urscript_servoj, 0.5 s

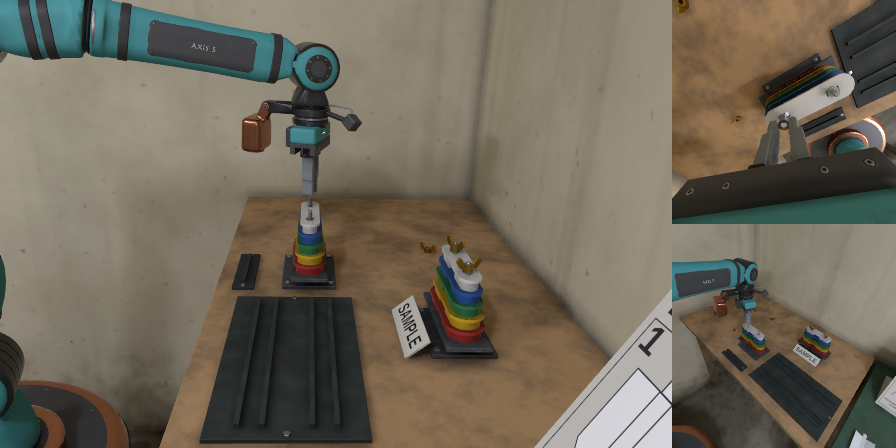R joints -27 2 97 0 81 -149, 611 279 163, 0 0 -100, -8 -100 0, 15. Camera 830 -779 465, -15 93 -33, 99 17 3
servoj([-0.4686, 0.0353, 1.6969, 0.0019, 1.4078, -2.5970])
rq_move(221)

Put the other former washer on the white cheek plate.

servoj([-0.4675, 0.0360, 1.7105, 0.0015, 1.3950, -2.5980])
rq_move(240)
